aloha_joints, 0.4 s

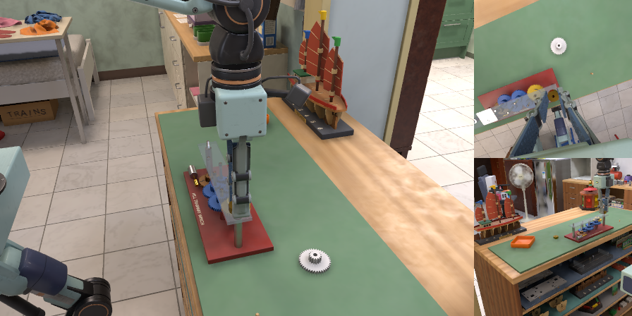R joints 66 40 62 90 -38 73 -172, 495 -226 115, -1 -2 -100, -10 -99 2, 24. Torso joints 287. Base. Camera 378 -682 465, 21 83 -51, 97 -26 -2
[1.160, 0.701, 1.084, 1.577, -0.659, 1.270, -3.005, 0.17, 0.287, 0.000, 0.000, 0.000]

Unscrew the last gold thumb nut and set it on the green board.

[1.233, 0.795, 1.237, 1.577, -0.769, 1.332, -3.016, 0.11, 0.287, 0.000, 0.000, 0.000]
